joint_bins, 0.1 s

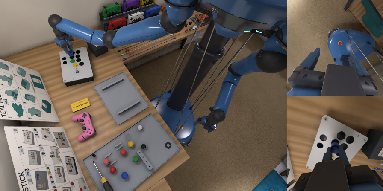R joints 77 50 52 0 -102 20, 218 -821 895, 0 0 -100, -99 13 0, 24. L joints 0 -40 120 0 -80 0, 180 216 675, 0 0 -100, 0 -100 0, 94. Torso joints 630. Base. Camera 709 -83 1734, -45 -15 -88, -45 89 8

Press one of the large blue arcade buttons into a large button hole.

128 128 125 128 131 128 40 128 128 128 128 128 128 255 128 128 128 128
